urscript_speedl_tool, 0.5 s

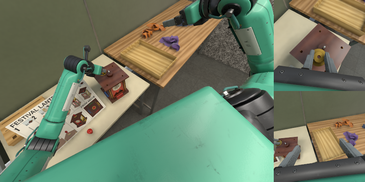R 159 207 482, -40 53 75, 79 -22 57, 110. L -218 505 474, 21 78 59, 94 0 -34, 28. Base. Camera 800, 0 84 54, 100 0 0

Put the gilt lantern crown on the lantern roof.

speedl(in_tool([0.000, 0.000, 0.000, 0.00, 0.00, 0.00]), a=5) # right
rq_move(0) # right
speedl(in_tool([0.026, 0.014, 0.023, 0.00, 0.00, 0.00]), a=5) # left
rq_move(255) # left
set_base([0.000, 0.000, 0.000])
